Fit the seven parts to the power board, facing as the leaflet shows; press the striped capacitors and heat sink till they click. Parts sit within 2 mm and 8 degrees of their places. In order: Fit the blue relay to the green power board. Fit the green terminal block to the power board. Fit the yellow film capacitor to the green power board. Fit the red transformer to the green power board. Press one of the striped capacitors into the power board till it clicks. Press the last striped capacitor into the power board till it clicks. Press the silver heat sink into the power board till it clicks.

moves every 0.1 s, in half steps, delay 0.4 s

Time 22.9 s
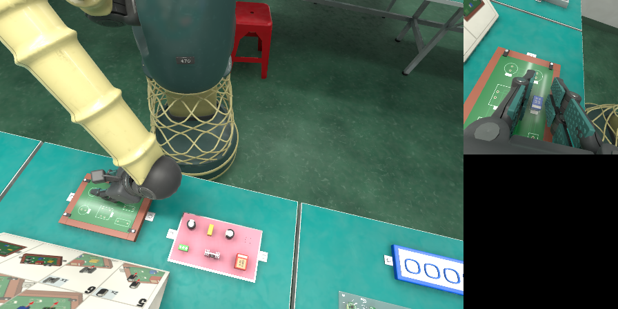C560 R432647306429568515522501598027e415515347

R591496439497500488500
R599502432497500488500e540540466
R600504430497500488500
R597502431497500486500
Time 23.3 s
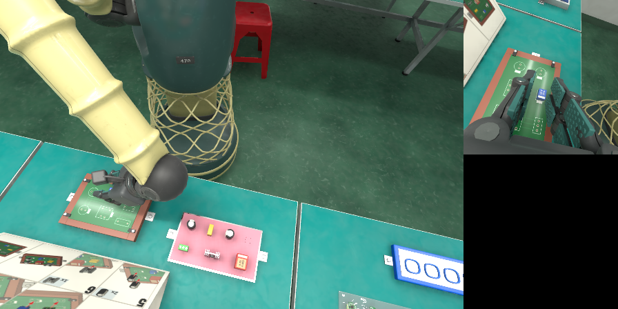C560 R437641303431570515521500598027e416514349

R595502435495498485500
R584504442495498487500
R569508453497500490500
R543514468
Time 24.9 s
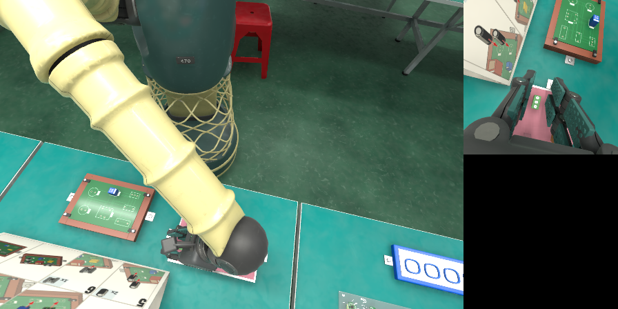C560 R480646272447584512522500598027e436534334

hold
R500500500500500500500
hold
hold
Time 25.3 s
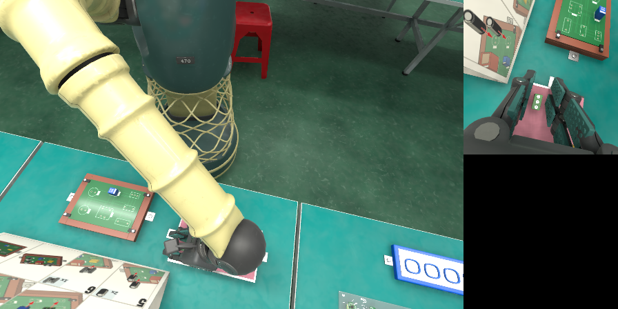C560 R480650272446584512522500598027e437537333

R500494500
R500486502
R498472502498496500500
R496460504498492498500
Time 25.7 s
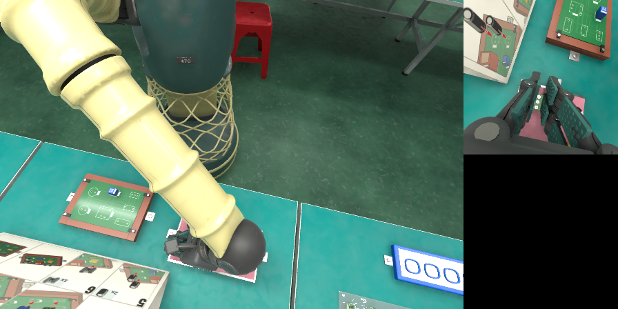C560 R480651272446583512521500598011e437537333

R491458507499478494500
R483468510501460490500
R475482514502442484500
R468494515502430482500
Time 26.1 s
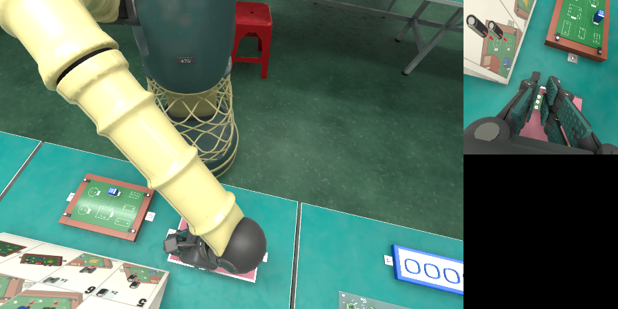C560 R480648272446583511520500598011e436535334

R468500517504424482500e388472517
R470502519508422483500
R472502519509420487500
R474500517509420489500
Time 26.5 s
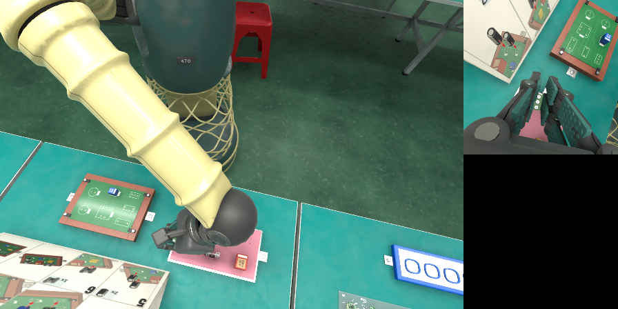C560 R477641274450586499498500600011e426526339

R478500520507422493500
R476502522507422495500
R477502524504420498500
R479500526502420498500
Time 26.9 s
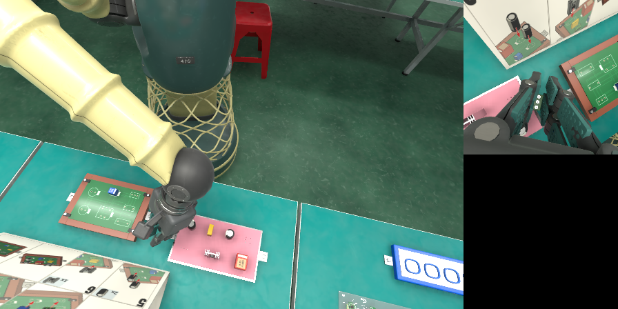C560 R470642278471593477438500578011e401521343

R481498528500420500500
R481498530496420500500
R478500534492420497500
R476498536490422495500
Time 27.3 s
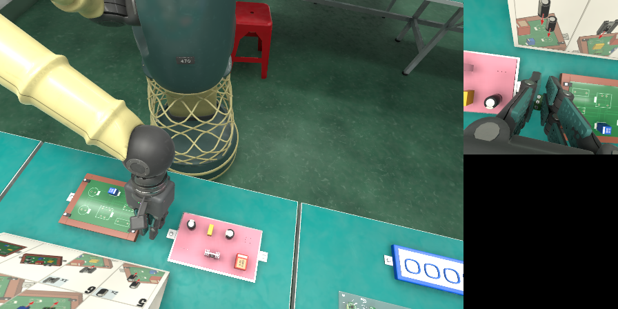C560 R465642283491595469404500529011e378525345

R476498536491422493500
R476498536489424493500
R475500534489430489500
R475500532491434487500
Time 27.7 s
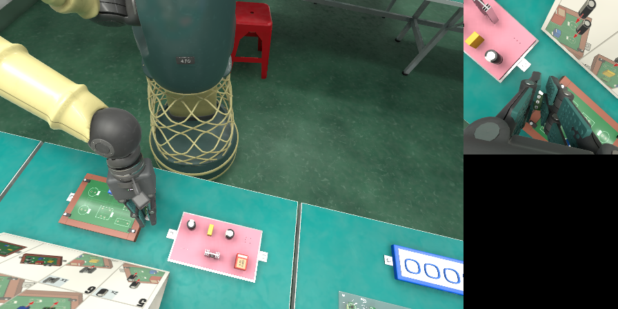C560 R461642290511594467405501469011e356532350

R475500530493438487500
R477504528495442487500
R482510522497454490500
R487522513499472492500
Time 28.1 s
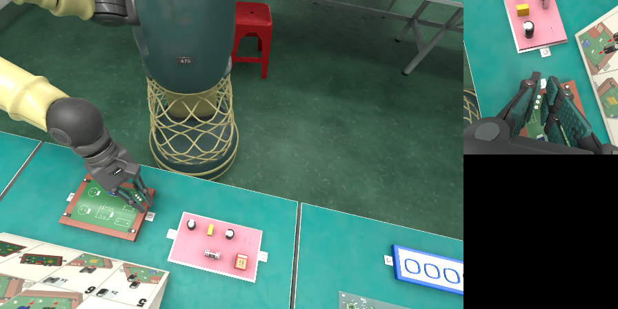C560 R456641297532590470431500427011e333545358

R495526506500486496500
R500518502
R502508500
hold
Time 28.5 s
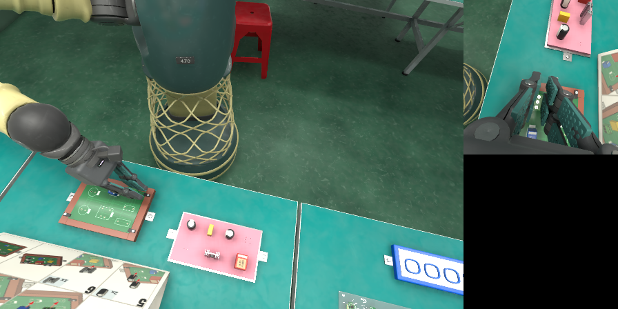C560 R451641303550585484469500405011e317562364

R500502500
hold
hold
R502500502500498500500
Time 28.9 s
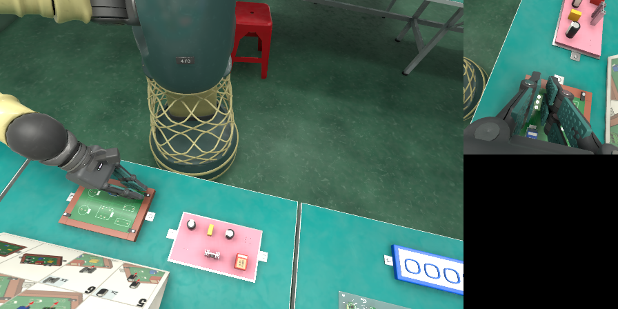C560 R450646304554583488479500402011e316566364

R502504502
R500506500
R500506500
R500506500
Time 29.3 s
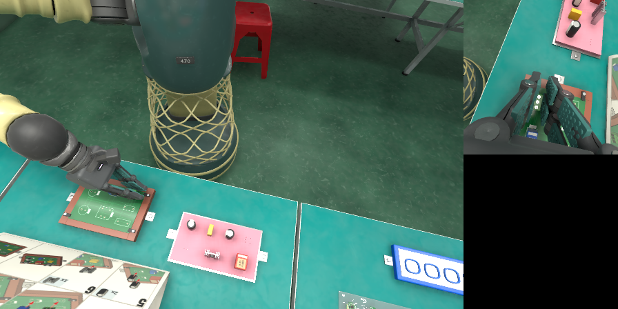C560 R450646304554583488479500402011e316566364

hold
R502500500
R502500500
R502502502
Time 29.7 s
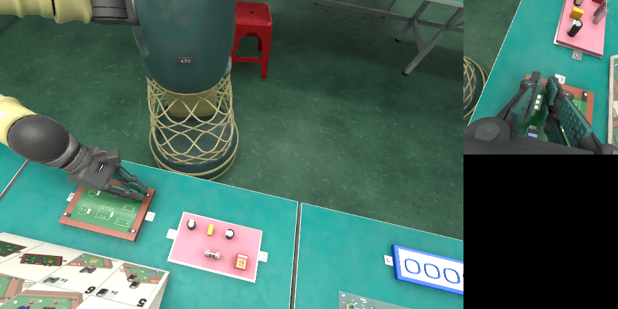C560 R450647304554583489479500402011e316567364

R502506502
R500510500
R500510500502500500500
R502500500
hold
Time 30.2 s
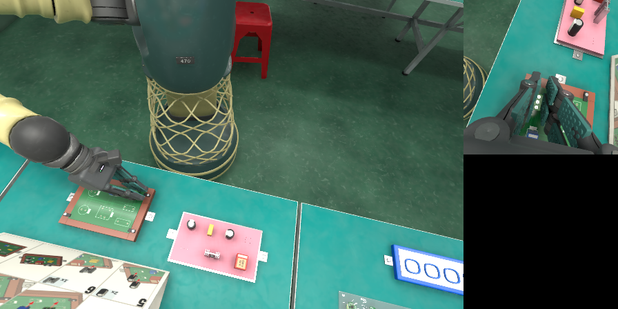C560 R450648304554583489479500402011e316567363

hold
hold
hold
hold
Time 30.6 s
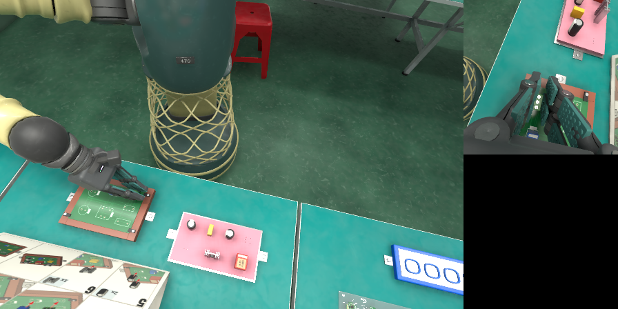C560 R450648304554583489479501402011e316567363

hold
R500496500
hold
R500500500
hold
R500502500
R502502500
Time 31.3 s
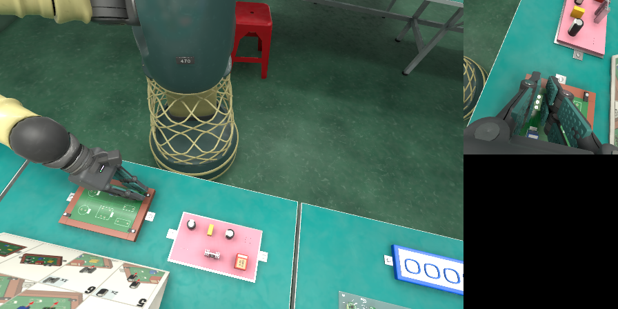C560 R450648304554583489479501402011e316567363

hold
R502504500
R500508500
R500512500
R500500500
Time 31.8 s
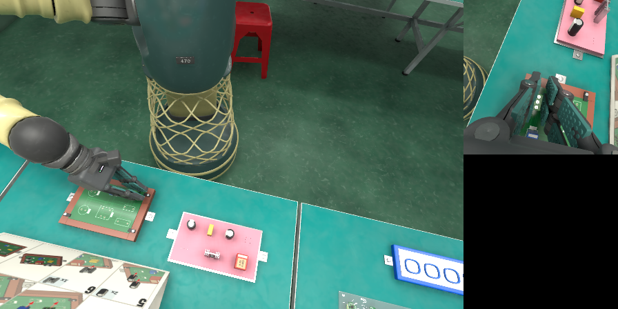C560 R450648304554583489479501402011e316567363

R502500500
hold
hold
hold
hold
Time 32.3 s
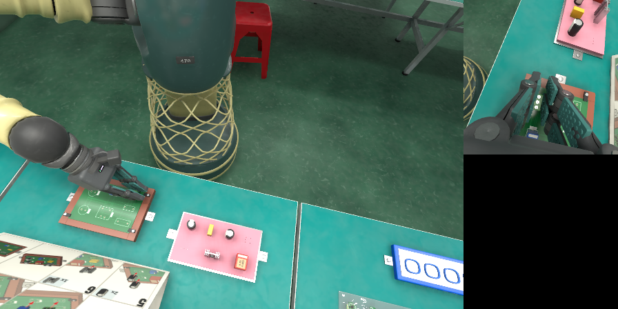C560 R450648304554583489479501402011e316567363

hold
R500498500
R500496500
hold
R500500500
R500504498
